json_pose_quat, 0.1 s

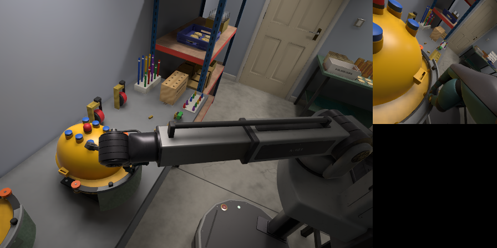R 628 306 192, 1 4 -100, 0 -100 -4, 0, tips 15 36 122, 16 59 122, 7 33 70, -8 28 64, -17 31 56. Base. Camera 395 671 782, 18 -74 -65, -91 -38 18
{"arm": {"position": [0.628, 0.306, 0.192], "rotation": [0.018, -1.000, 0.001, -0.003], "gripper": 0.000, "thumb": [0.015, 0.036, 0.122], "index": [0.016, 0.059, 0.122], "middle": [0.007, 0.033, 0.070], "ring": [-0.008, 0.028, 0.064], "little": [-0.017, 0.031, 0.056]}, "base": [0.000, 0.000, 0.000]}

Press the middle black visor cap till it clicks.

{"arm": {"position": [0.628, 0.305, 0.198], "thumb": [0.016, 0.049, 0.117], "index": [0.018, 0.049, 0.119], "ring": [-0.008, 0.028, 0.062], "little": [-0.016, 0.031, 0.057]}}
